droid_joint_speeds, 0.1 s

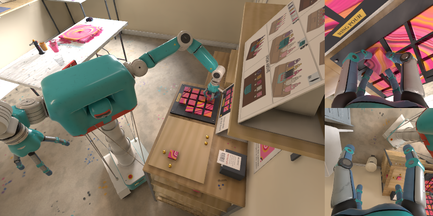R joints 99 69 -49 110 123 -115 -16, 342 -242 1268, 0 1 -100, 0 100 1, 126, tips 0 -73 123, 72 0 123, 0 72 123, -72 0 123. L joints 42 107 -83 82 -60 56 -67, 269 694 914, -1 -5 -100, 74 -68 2, 45, tips 0 30 123, 29 0 123, 0 -29 123, -30 0 123. Torso joints 488. Base. Camera 775 -26 1781, -55 33 -76, 56 83 -4

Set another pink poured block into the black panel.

[0.00, 0.00, 0.00, 0.00, 0.00, 0.00, 0.00, 0.00, 0.000, 0.000, 0.000, 0.000, 0.000, 0.000, 0.000, 0.000, 0.000, 0.000, 0.000, 0.000, -0.23, -0.22, -0.07, -0.81, 0.51, 0.17, -1.35, 0.76, 0.000, 0.000, 0.000, 0.000, 0.000, 0.000, 0.000, 0.000, 0.000, 0.000, 0.000, 0.000, 0.000, 0.000, 0.000, 0.00]
